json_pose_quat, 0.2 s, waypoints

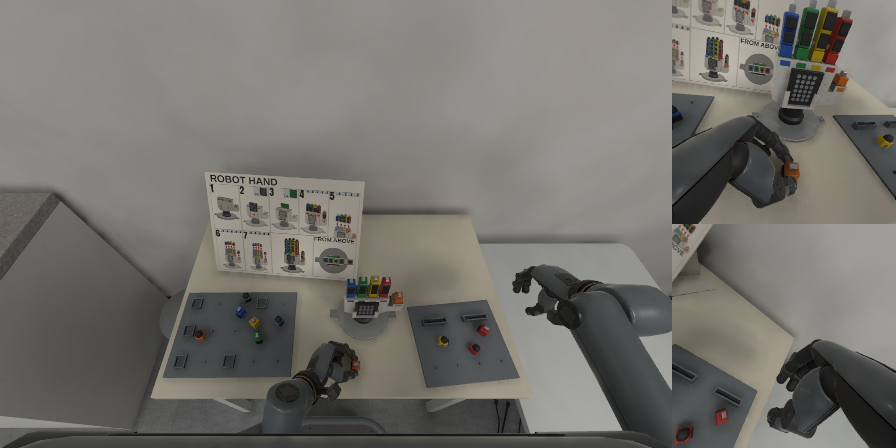R 393 -423 176, -1 1 -100, 100 0 -1, 33, tips 17 22 124, 26 71 125, 6 71 125, -13 40 67. L 287 -38 29, -1 -70 -72, -97 -16 17, 5, tips 16 -32 123, 25 -61 124, 6 -45 64, -13 -42 57. Base. Head 0 53. Camera 125 0 800, 61 0 -79, 0 -100 0
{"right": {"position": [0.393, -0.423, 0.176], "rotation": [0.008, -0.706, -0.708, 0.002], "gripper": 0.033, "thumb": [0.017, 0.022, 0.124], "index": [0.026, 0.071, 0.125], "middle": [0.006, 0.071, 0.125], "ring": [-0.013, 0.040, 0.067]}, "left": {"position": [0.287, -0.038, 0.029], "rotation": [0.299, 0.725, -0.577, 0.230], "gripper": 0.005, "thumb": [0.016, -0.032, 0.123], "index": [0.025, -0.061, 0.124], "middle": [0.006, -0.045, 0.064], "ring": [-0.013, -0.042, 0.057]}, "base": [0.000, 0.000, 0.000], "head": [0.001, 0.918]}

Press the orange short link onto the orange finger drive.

{"right": {"gripper": 0.034, "index": [0.025, 0.072, 0.125], "ring": [-0.013, 0.041, 0.066]}, "left": {"position": [0.287, -0.038, 0.026], "gripper": 0.000, "thumb": [0.019, -0.043, 0.120], "index": [0.024, -0.049, 0.120]}}
